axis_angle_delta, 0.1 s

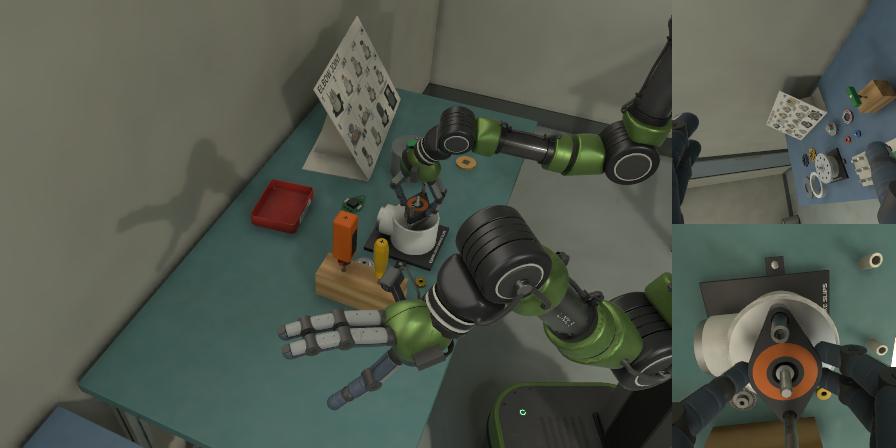R 513 -283 946, -4 1 -100, -91 41 4, 47, tips 0 -33 144, 12 31 146, -12 31 146. L 718 391 1312, 92 25 -32, -31 -8 -95, 126, tips 0 75 145, 12 -74 147, -12 -74 147. Base. Camera 698 749 1888, 0 -72 -70, -100 -1 0

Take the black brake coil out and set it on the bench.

right position: 0.0 0.1 2.2; rotation: -0.49 -0.83 -0.26 0.1; gripper: 3.2; thumb: 0.0 3.9 -1.6; index: 0.0 -3.1 -1.1; middle: 0.0 -3.2 -1.1
left position: 0.0 0.0 0.0
base: 0.0 0.0 0.0
